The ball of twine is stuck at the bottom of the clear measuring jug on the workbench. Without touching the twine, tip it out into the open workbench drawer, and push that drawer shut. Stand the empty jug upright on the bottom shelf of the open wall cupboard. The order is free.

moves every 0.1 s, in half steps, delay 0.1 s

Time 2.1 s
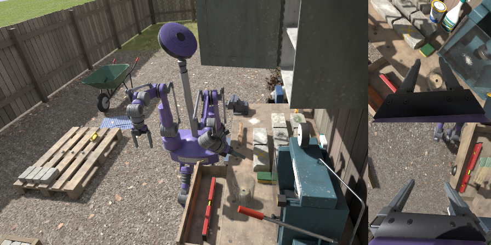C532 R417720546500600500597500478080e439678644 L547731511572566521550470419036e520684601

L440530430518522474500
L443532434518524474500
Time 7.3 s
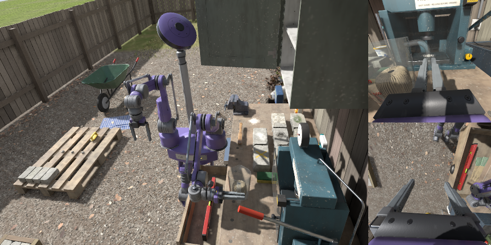C532 R417708546500600500597500478080e439663645 L539752469598501479479487403009e505697561

L407472512465504507500
L411478512463504506500
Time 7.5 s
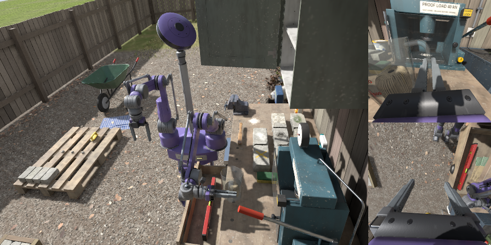C532 R417708546500600500597500478080e439663645 L529749470597500477478473406009e502696563

L415484511462504508500
L417492511462504508500
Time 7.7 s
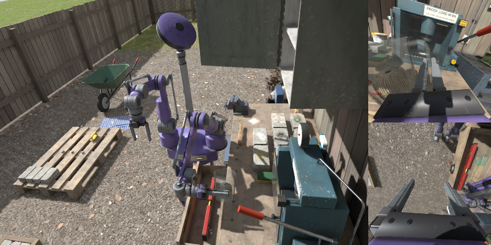C532 R417708546500600500597500478080e439663645 L520748471597500476478459412009e498696564

L422498510464502509500
L426504509464502509500
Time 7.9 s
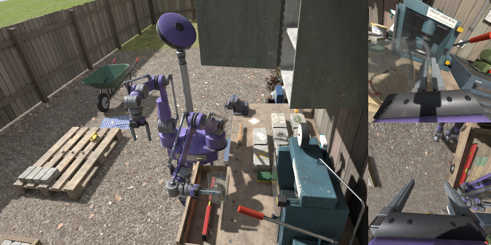C532 R417708546500600500597500478080e439663645 L513748472597500475479449417009e495698565

L430508507464504509500
L434512508462504510500
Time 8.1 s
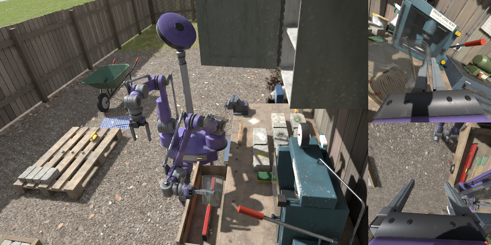C532 R417708546500600500597500478080e439663645 L506749473597500474480437425009e491700565

L440516509462502510500
L444520507464502511500
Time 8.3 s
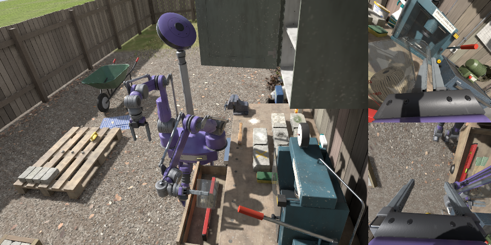C532 R417708546500600500597500478080e439663645 L498751474596500473483424438009e488702565

L448522506464502511500
L455522505464502511500
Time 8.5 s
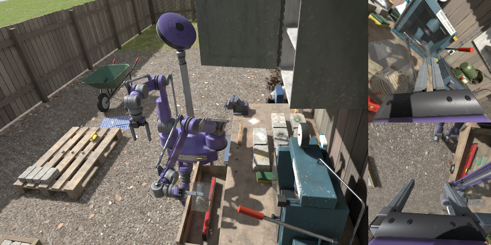C532 R417708546500600500597500478080e439663645 L494753475596500473485417446009e485705565

L459522506462502510500
L465520505462502510500
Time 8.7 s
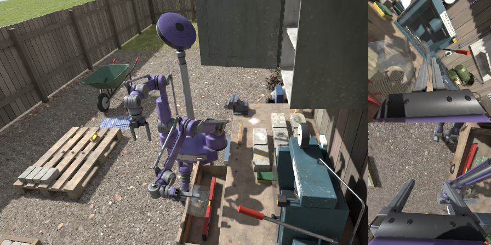C532 R417708546500600500597500478080e439663645 L489756475596500472488410458009e483707565

L471518506464502511500
L479512503464500511500
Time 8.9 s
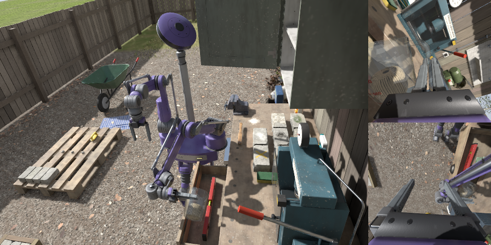C532 R417708546500600500597500478080e439663645 L486758476596500471491405471009e481710565

L486506502462500512500
L492502501462500512500
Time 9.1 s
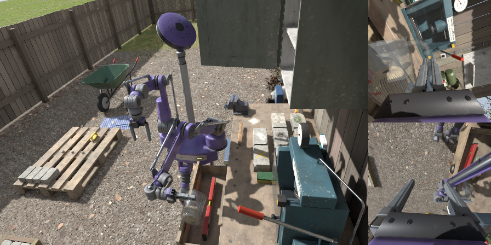C532 R417708546500600500597500478080e439663645 L484759476596500471497401489009e480711564

L496500501462500510500
L500500500462500510500
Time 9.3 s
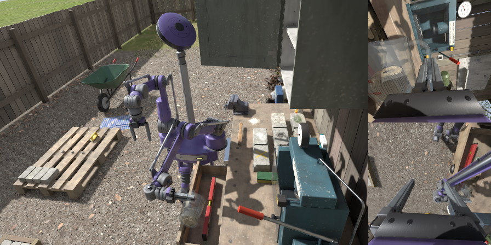C532 R417708546500600500597500478080e439663645 L484759476596500471501400503009e480711564

L500500500462500512500
L500498500464500513500
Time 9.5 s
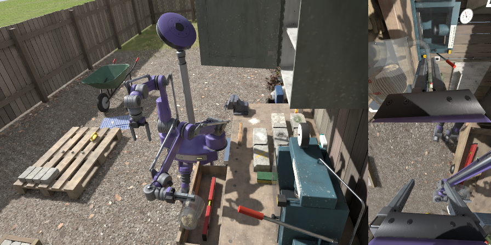C532 R417708546500600500597500478080e439663645 L484759476596500471505402517009e480711564

L500498500466500511500
L500498500472500508500
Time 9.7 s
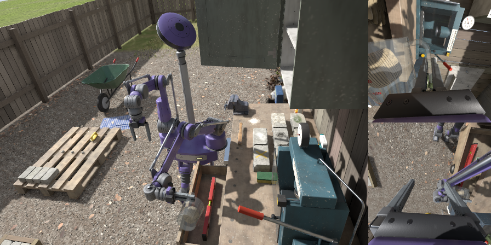C532 R417708546500600500597500478080e439663645 L484759476596500471509405529009e480711564

L500500500483500505500
L500500500491500503500
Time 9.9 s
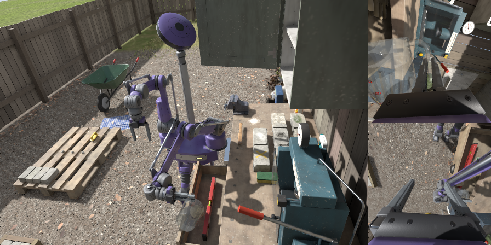C532 R417708546500600500597500478080e439663645 L484759476596500471510406533009e480711564

hold
hold
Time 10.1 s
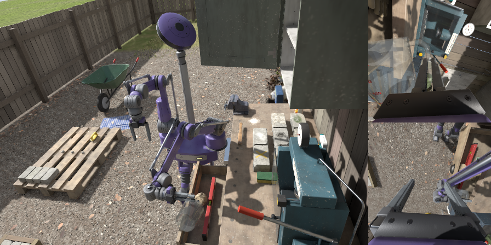C532 R417708546500600500597500478080e439663645 L484759476596500471511407534009e480711564

hold
hold
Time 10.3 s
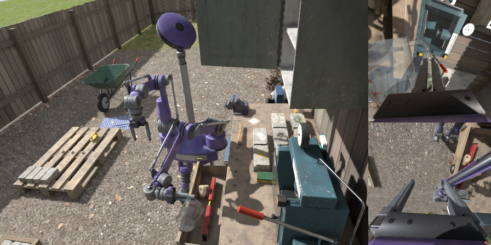C532 R417708546500600500597500478080e439663645 L484759476596500471511407534009e480711564

hold
hold
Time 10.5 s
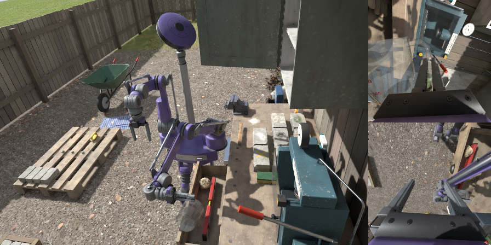C532 R417708546500600500597500478080e439663645 L484759476596500471511407534009e480711564

hold
hold
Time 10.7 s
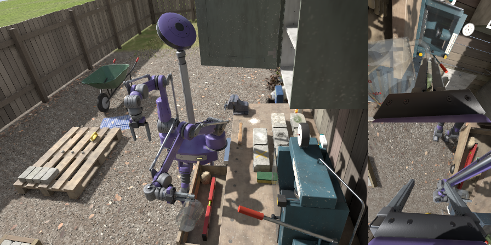C532 R417708546500600500597500478080e439663645 L484759476596500471511407534009e480711564

hold
hold
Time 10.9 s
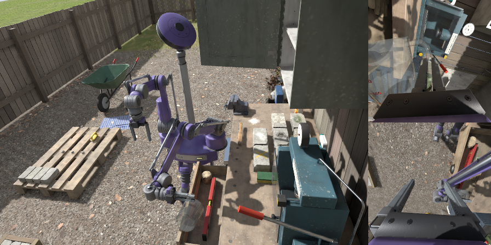C532 R417708546500600500597500478080e439663645 L484759476596500471511407534009e480711564

hold
L507486505504500499500
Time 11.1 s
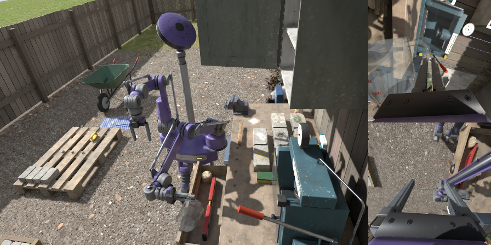C532 R417708546500600500597500478080e439663645 L484759476596500471511407534009e480711564

L519472511509502495500
L533448519517502493500
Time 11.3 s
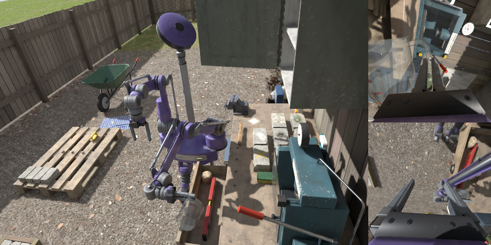C532 R417708546500600500597500478080e439663645 L485756477596500471509405531009e481708566

L547428526526500490500
L554414531532500489500
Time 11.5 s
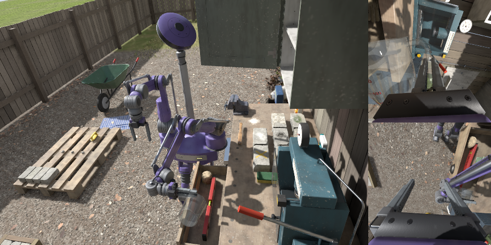C532 R417708546500600500597500478080e439663645 L490749479595499470506403522009e485700569

L556410531534502487500
L558410531535502485500
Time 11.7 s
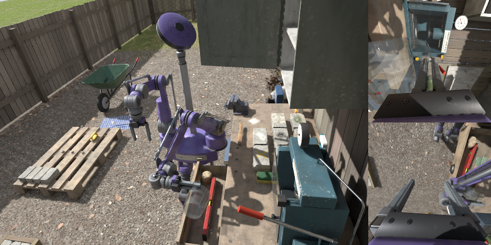C532 R417708546500600500597500478080e439663645 L497737484595499469501400505009e490691574

L558410531533502485500
L556408531532502487500
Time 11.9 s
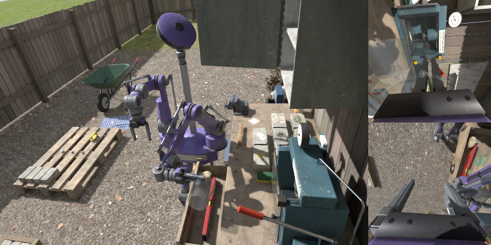C532 R417708546500600500597500478080e439663645 L502730486595498468497400496009e496684579

L556408533532500487500
L556410533535500485500
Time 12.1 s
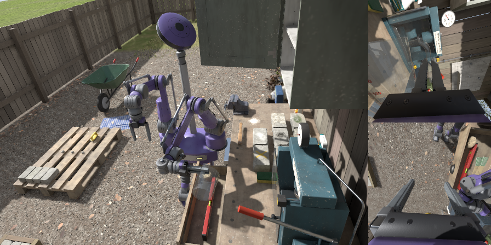C532 R417708546500600500597500478080e439663645 L508720489595498468492402484009e501677586

L556410531535502485500
L558408531532502487500
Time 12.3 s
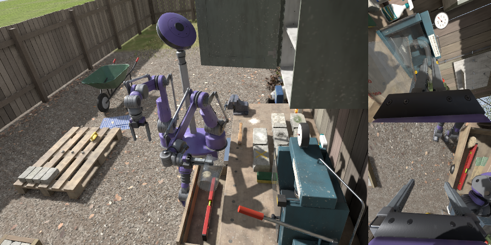C532 R417708546500600500597500478080e439663645 L516708494594497466486406468009e507672593

L558410531532502487500
L556410531535502485500
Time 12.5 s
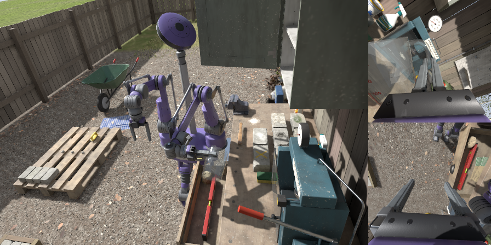C532 R417708546500600500597500478080e439663645 L520701496594497466483410460009e513668601

L556410531535502485500
L556410531535502485500
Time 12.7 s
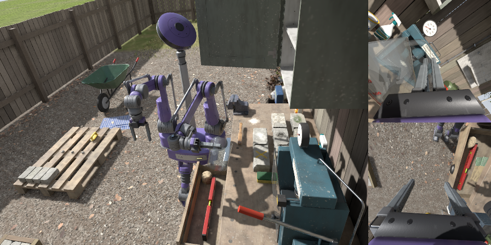C532 R417708546500600500597500478080e439663645 L526691499593497464478417449009e518666609

R500502500 L558410531533500485500
R499514496500500498500 L556410531532500487500
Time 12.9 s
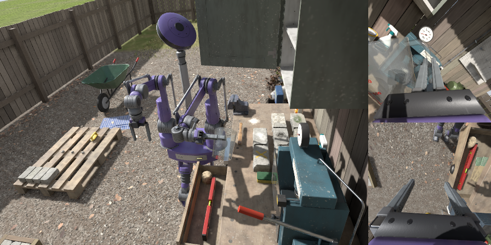C532 R417708546500600500597500478080e439663645 L534679504593497463472428437009e522664616

R496530487499500494500 L556410531534502487500
R492558476498502490500 L556410533535502485500
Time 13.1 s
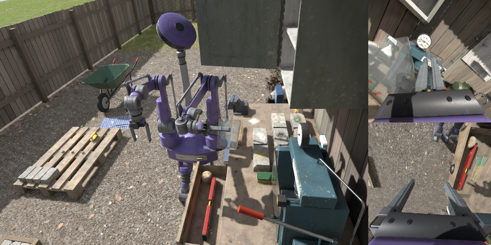C532 R416711545502600500597498478080e439663645 L539672506593498462470435430009e526663623

R489582470494502485500 L556410533533502485500
R487596464495502481500 L556410531533502485500
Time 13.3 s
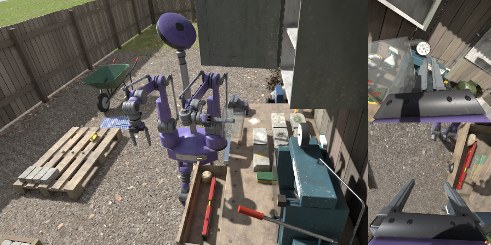C532 R415722541509600497597490477080e439663643 L546660510592497461465449421009e528663629

R490600460493502481500 L556410531535502485500
R494602459493502481500 L558412529535500485500
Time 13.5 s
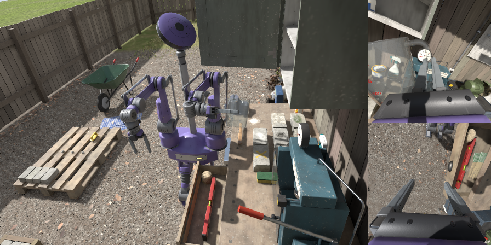C532 R414730538515599496596485476080e438664639 L551653513592498460463458417009e530664635

R498602459493502479460 L560414530532500487500
R501602458494504477460 L567418527532502487500
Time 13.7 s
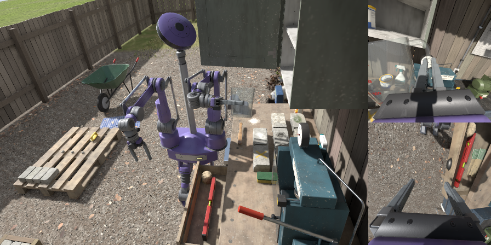C532 R414741533522597493594477476080e436664634 L558644516592498460461471413009e529664638

R503602456494504477460 L573422524530502489500
R509600457494502477460 L582430519526500488500
